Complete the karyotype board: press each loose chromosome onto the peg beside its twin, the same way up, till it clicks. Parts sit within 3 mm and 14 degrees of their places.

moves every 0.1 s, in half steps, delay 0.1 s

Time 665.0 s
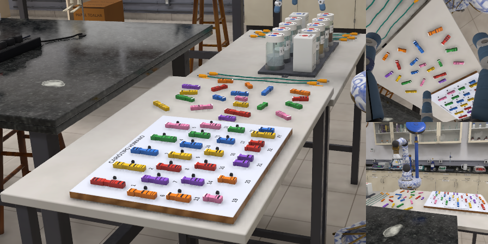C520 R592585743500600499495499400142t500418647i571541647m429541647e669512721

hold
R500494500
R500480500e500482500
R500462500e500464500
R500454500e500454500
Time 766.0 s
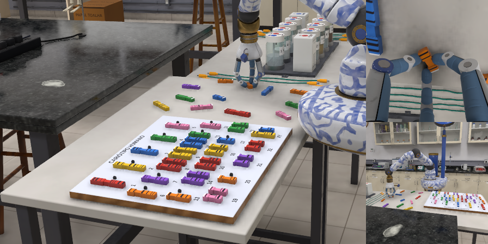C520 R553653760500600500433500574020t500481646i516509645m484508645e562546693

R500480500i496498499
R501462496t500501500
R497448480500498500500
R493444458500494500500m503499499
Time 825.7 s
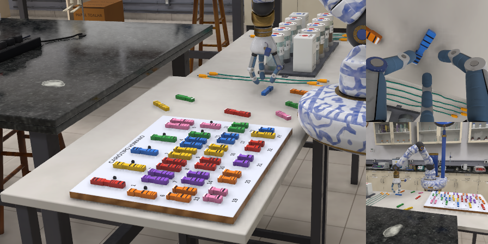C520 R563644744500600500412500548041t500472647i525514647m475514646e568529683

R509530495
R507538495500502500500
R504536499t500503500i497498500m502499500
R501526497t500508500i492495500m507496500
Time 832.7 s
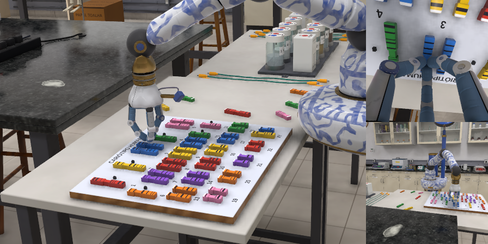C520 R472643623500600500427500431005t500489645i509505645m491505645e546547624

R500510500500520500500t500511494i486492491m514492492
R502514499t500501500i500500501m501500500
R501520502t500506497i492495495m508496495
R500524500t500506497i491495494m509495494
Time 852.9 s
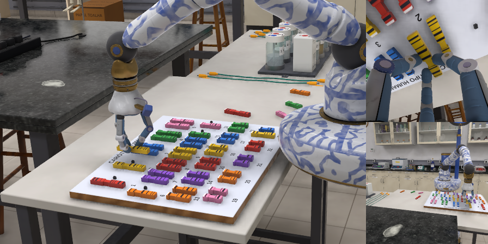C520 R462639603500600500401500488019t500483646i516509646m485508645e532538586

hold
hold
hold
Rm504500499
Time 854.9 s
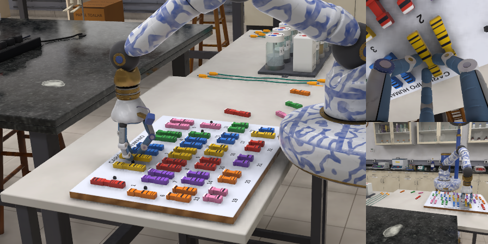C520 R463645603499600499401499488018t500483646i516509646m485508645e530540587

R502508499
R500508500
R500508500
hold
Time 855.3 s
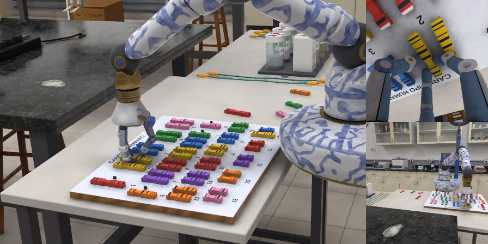C520 R463647603500600499401499488018t500483645i516509646m486508645e529541587

hold
hold
Rt500501500i498499499m501500500
R501498502t500499500i499500500m500499500
R501496502i501500500m499500500
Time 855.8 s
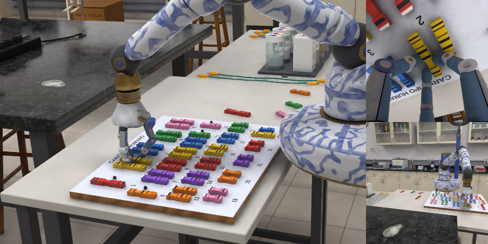C520 R463647603499600499401499488019t500483646i516509646m485508646e529541587

R501494502t500498500i502501500m499501500
R500486500t500497500m498502500
R500478500500498500500t500497500i502501500m497502500
R500476500500486500500t500497500i502501500m497502500
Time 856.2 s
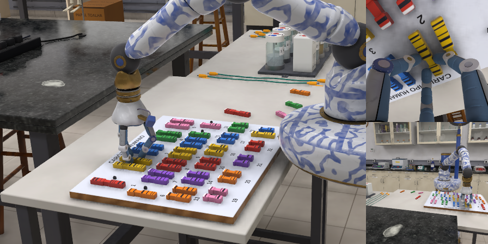C520 R463645603499600499401499488023t500480646i518510646m484509646e530540587

R500482500500472500500t500501501i498499500m501500501
R499492496500466500500t500508501i493496500m507497501
R497498492502466499500t500510501i491495501m509495501
R499502492502466499500t500504498i494497497m506497497
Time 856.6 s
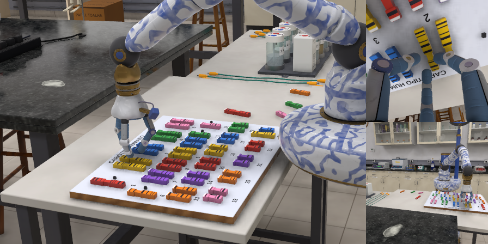C520 R463642603499600499404499472021t500481647i517509646m484509647e531538588

R500504494502464499500t500516491i479488487m520488487
R499506498500464500500t500502500i498499500m501499500
R499508498499468498500t500510496i488493493m513493493
R500512500499480498500t500505498i493497496m508496496
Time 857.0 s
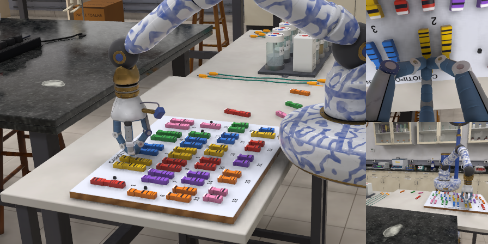C520 R463643602500600500416500446001t500491645i507504644m493503644e530538590

R500514500t500498502i503502503m497502503
R500518500t500498501i502502501m499501501
R500524500t500503499i494497497m506497497
R500530500t500510495i486492491m514492491
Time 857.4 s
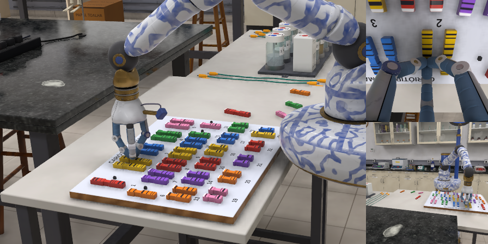C520 R463645602500600500419500441000t500492644i507504644m494504645e530539591

R500532500t500514492i481489487m519489486e492516490
Rt500517491i478487483m523487482e494514489
R497526499t500516491i478487483m523487481
R497512499t500511495i484490489m517490488
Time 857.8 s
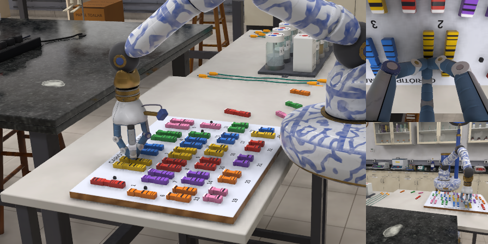C520 R463645602500600500419500441000t500494642i505504643m495503644e529540590

R497494497t500499501i497498499m503498498
R497472499t500486503i512506503m488507502
R500456500501500502500t500480503i517510503m482510502
R502464499t500482502i517510502m483510502
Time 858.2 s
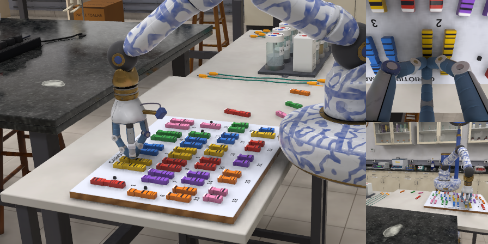C520 R463643602501600500419500441003t500490644i508504644m492504644e530539590

Ri511506501
hold
hold
R512500517500504500500
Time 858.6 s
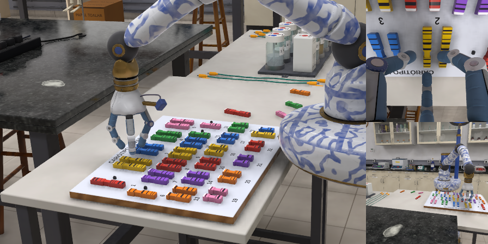C520 R463639602500600500419500441040t500472646i524514646m476514646e532536590

R528500537500508500500
R550498563500514500500
R570498581500520500500
R581498596500524500500
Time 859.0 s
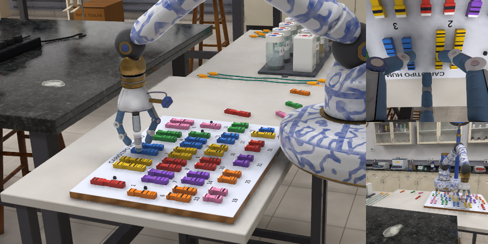C520 R470639611500600500415500447041t500472646i525514646m475514647e536530594

R586498603502524499500
R587500607501524497500e527470539
R589500606499526498500e525476540
R588500604499526498500
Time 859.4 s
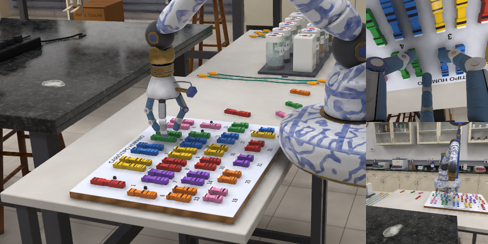C520 R486639630499600500408500461041t500472646i525514646m475514647e541524601

R586498605502526499500
R587498607502524499500
R589500606501524497500
R588500604499524498500
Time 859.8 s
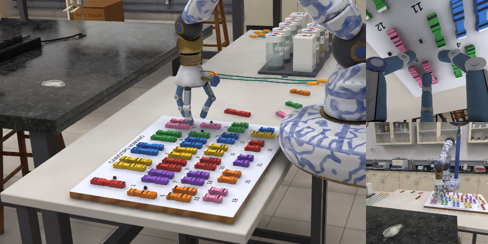C520 R507639654499600500402499481041t500472646i525514646m475514647e548519615

R586500605501526497500e514500550
R588500604502526499500e512504551
R585504601502524499500e511508555
R577510591500522500500e508514557
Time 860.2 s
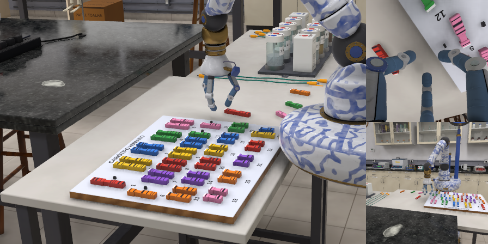C520 R523639673500600500400500497041t500472646i525514646m475514647e550519623

R563516575499518498500e504518552
R544522552501512497500e500518540
R529524534502508499500e497518529
R514518514e497512516
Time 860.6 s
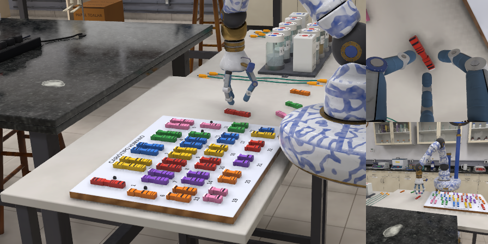C520 R537643690500600500401500511041t500472646i525514646m475514647e551523636

R504506505e498504505
hold
hold
R496514506
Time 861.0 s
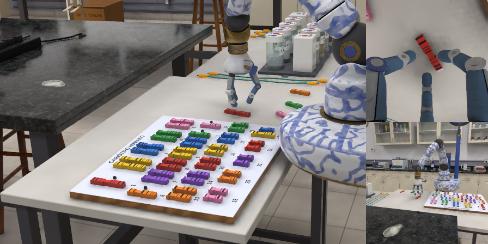C520 R538644692500600500401500512041t500472646i525514646m475514647e551524636

R491528510
R493528509
R497518503
R500516500
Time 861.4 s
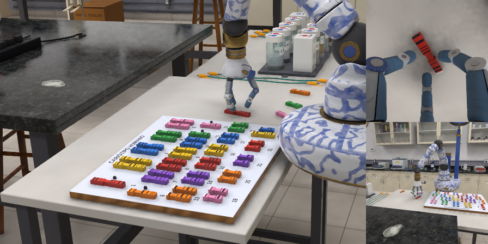C520 R536649693500600500401500512041t500472646i525514646m475514647e549527639

R500520500t500503500i498499500m502499500
R500520500t500508500i493496500m507496500
R500512500t500511500i490495500m510494500
Rt500503499i496498499m504498499
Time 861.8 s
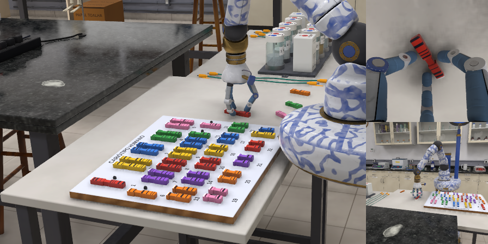C520 R536652693500600500401500512035t500475647i523513646m477513647e548529641

R502502499t500504499i494497498m506497498
Rt500504499i495497498m505497498
R500500500
hold
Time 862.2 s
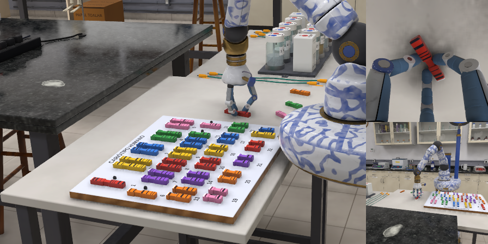C520 R537653693500600500401500512020t500482646i516509645m484509645e548529641

Ri496498499
R500496500m503500499
R500480500
R499462498t500502499i495498498
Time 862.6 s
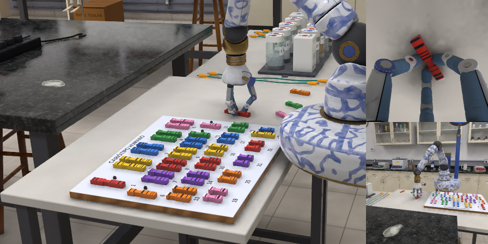C520 R536653693500600500401500512019t500483646i516509646m485508645e548529641

R488448485
R473444467500498500500m504500499
R455454440500496500500i495497498
R439468418500496500500
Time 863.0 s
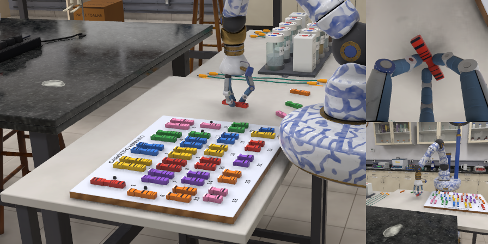C520 R534643690500600500401500511018t500483646i516509646m485508645e550524635

R427484403500494500500e486486431
R423494398500492500500e482494432
R422500396498494501500e483498436
R422500394498494501500
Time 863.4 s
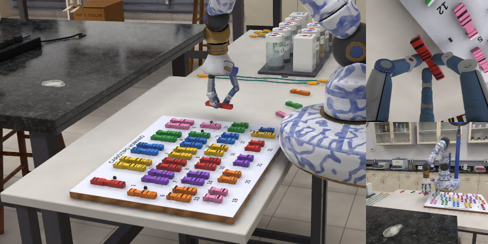C520 R520639671500600501400500507018t500483646i516509646m486508646e549520620

R422500394498492501500
R422500394500492500500
R422500396500494500500m503500499
R422500394498494501500
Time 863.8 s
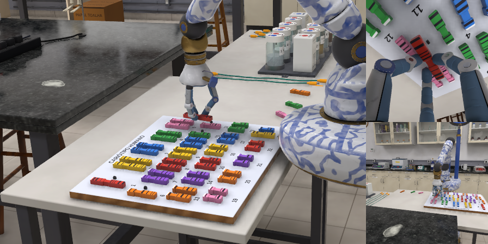C520 R501639646500600501400500502018t500483646i516509646m486508646e544521605

R422500394499494503500
R422500396499492503500e478524444
R422500394498492501500
R422500394498494501500t500501500m503501499
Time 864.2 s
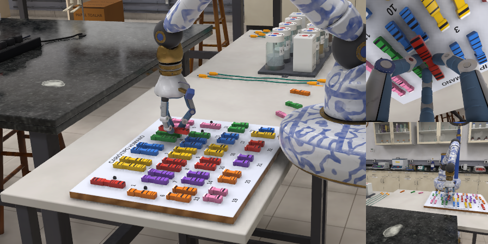C520 R485639624500600500400500496018t500483646i516509646m486508646e540526593

R422500396501494502500
R422500396501492502500
R422502394499492503500t500502499i496498498m503498499
R425504397498494501500
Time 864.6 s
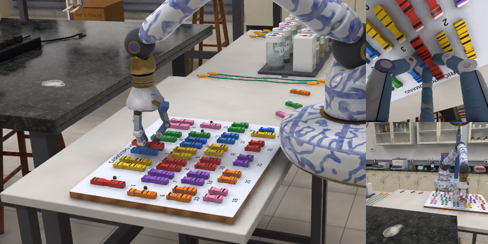C520 R469639602501600501400501492018t500483646i516509646m486509646e534535584

R433508409498494501500e473558465
R446512426
R462516448499496503500m503500499
R476518468
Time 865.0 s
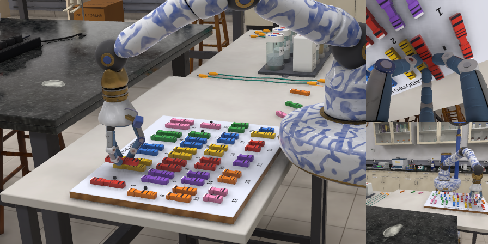C520 R457640586501600501401501488018t500484646i516509646m486507646e530545579

R488512485
hold
hold
hold
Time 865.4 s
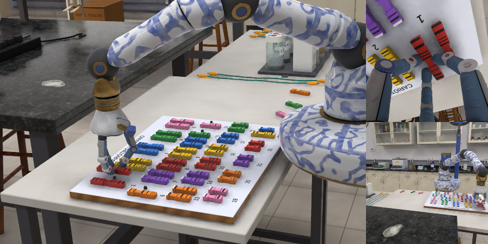C520 R453643581500600500401500487018t500484646i516509646m486508646e528549577

hold
Rm504500499
R500502500
R501508502
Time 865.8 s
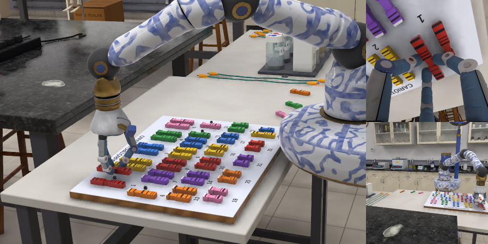C520 R453643581500600500401500487018t500484646i516509646m486508646e528549577

R501512502i496497498
R501510502
R500508500i496498498m502499498
R500508500
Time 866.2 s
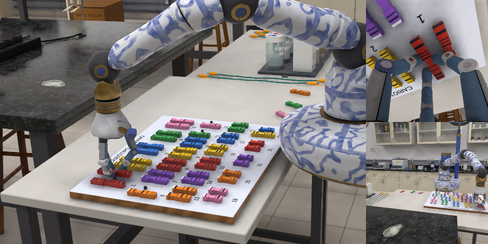C520 R453645582500600500401500487018t500484646i516509646m486508646e527550578

R500510500m502499499
R500508500
R500506500
Ri496498499m503499499
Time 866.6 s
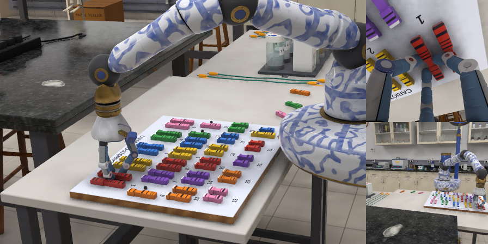C520 R453647581500600500401500487018t500484646i516509646m486508645e527551578

hold
hold
R501498502t500501500i498499499m502500500
Rt500499500i500500499m500501500
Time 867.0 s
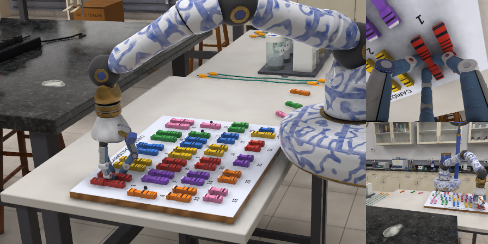C520 R453647581500600500401500487018t500484646i516509646m486507645e527551578

R501496502i501501500m499501500
R501492502t500498500i501501500m498501500
R501484502t500498500i502501500m498501500
R502478499500498500500t500497500i502501500m497502500
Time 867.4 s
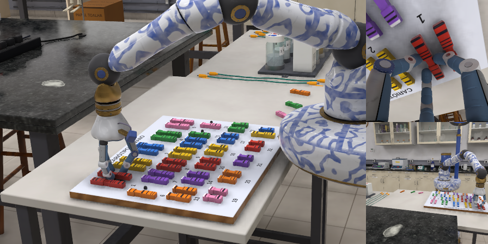C520 R453646582500600500401500487022t500482646i518510646m484508646e527550578

R502480499500486500500t500496500i502501500m497502500
R500484500500474500500t500502501i498499501m501500501
R499490496500468500500t500509501i493496501m507497501
R497496492500466500500t500507500i494497500m505498500
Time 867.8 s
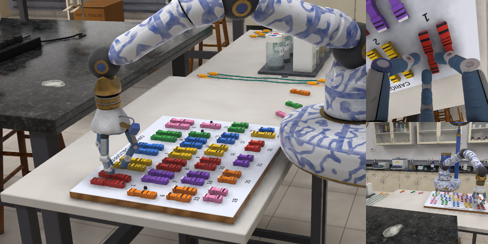C520 R454642582500600500403500475024t500481647i518510647m483510646e528548578

R497502492500466500500t500510495i486492493m513493493
R497506492500466500500t500502500i497498500m502499500
R499506496500466500500t500502501i498499501m501499502
R501508497499468498500
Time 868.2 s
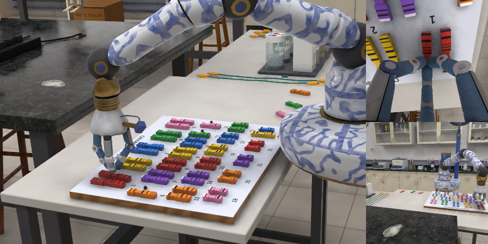C520 R453643580500600500412500452005t500489645i509505645m491505645e528548580

R501510502500478500500t500509495i487493492m512493493
R500516500500492500500t500521487i474485480m526485480
R502518499t500498501i502501501m498501501
R502520499i503502502m498502502
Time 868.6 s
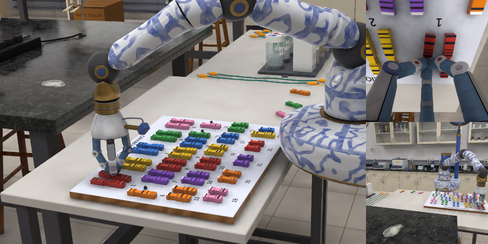C520 R453645580500600500419500441000t500493644i505503644m494503643e527549581

R502526499t500501499i496498498m504498498
R502528499t500507496i489494493m510494494
R502528499t500511494i484490489m515491490
R502524499t500513493i482489487m518490488
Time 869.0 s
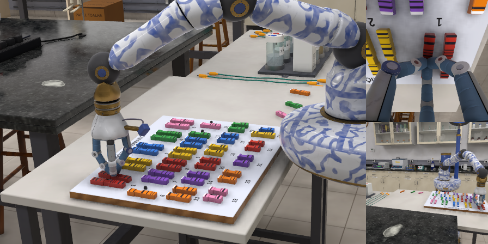C520 R453645580499600500419499441000t500493643i506504643m495503643e526549581

R502510499t500508496i487492492m512493493e501506491
R501492497t500498501i499499499m501500500
R501470497t500486503i512507503m488507503
R502452499t500480503i517510503m483510503
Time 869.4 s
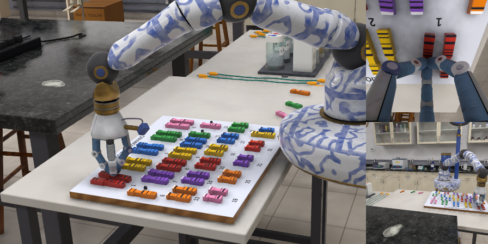C520 R453644580500600500419500441000t500491644i507504644m493504644e527549580

R501464502t500483502i517510503m483510503
Ri510506501m490506501
hold
hold
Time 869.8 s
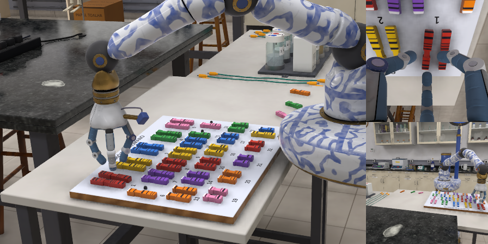C520 R453639580500600500419500441039t500472647i524514647m476514647e528546580

R514498514500502500500
R529498532500504500500
R551498558500508500500
R568500578500512500500
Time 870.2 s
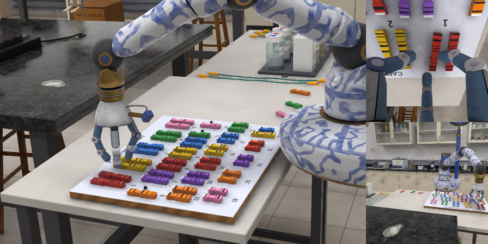C520 R459639586500600500417499444040t500472647i524514647m476514646e531540582

R579498591500514500500
R586498597502514499500
R588498598501514497500e535450532
R586498599501514497500
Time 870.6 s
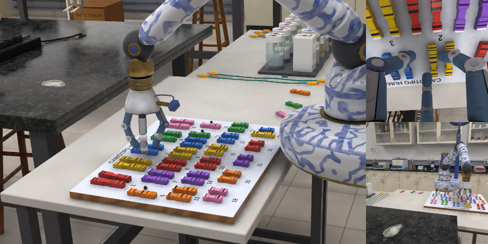C520 R474639603499600500413499451040t500472647i524514647m476514646e537530588

R587500601501516497500
R587500601501516497500
R586498599499514498500
R586498599499514498500
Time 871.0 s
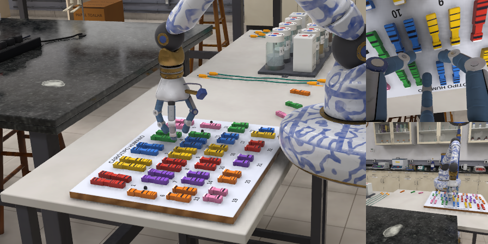C520 R492639624500600500408499461040t500472647i524514647m476514646e544521597

R588500598501514497500e526480542
R588500598502514499500e523484541
R588500598502516499500
R587500601501516497500
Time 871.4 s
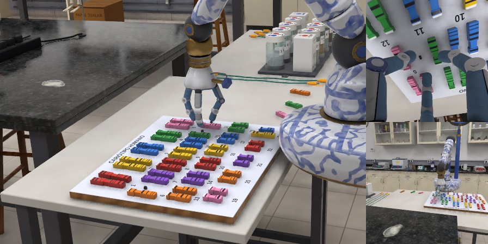C520 R510639644499600500404499471040t500472647i524514647m476514646e550516607

R587500601501514497500
R586500599500514500500
R588500596500514500500
R588500596501516497500e512506551
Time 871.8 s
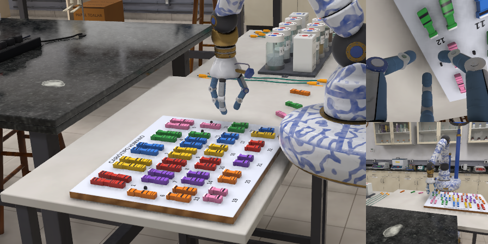C520 R529639665499600499402499481040t500472647i524514647m476514646e555515619

R588500598501516497500e510510552
R588500598501514497500e514512557
R588500598502514499500e516516562
R588500596500514500500e516520562
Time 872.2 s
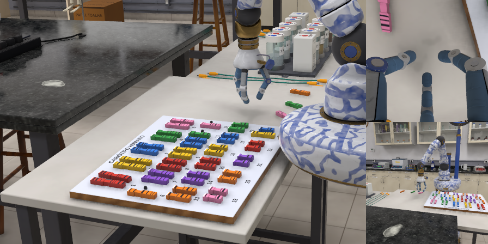C520 R549639688500600500400500493040t500472647i524514647m476514646e560517634

R586500599500516500500
R586500599502514499500
R588500596502514499500
R588500596502514499500
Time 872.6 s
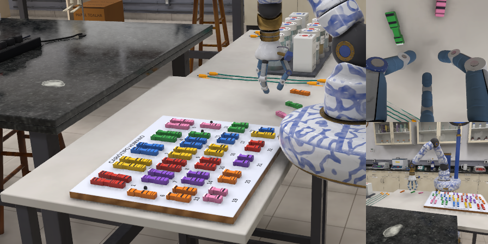C520 R565639706499600499400499502040t500472647i524514647m476514646e563521645

R588502596502516499500
R585504595502514499500
R575510584502512499500e524548561
R560516568502510499500
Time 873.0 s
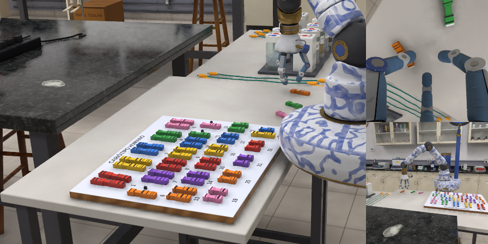C520 R583639726500600500401500513040t500472647i524514647m476514646e570529660

R542524547502508499500
R528526530502506499500
R512516515
R502506506
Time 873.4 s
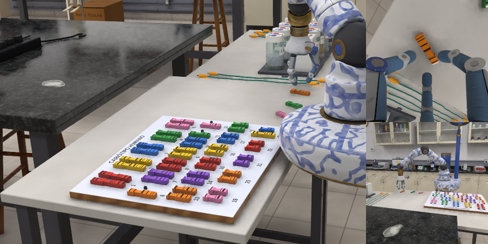C520 R592644736500600500402500518040t500472647i524514647m476514646e574538670

hold
hold
R496512499
R494524500
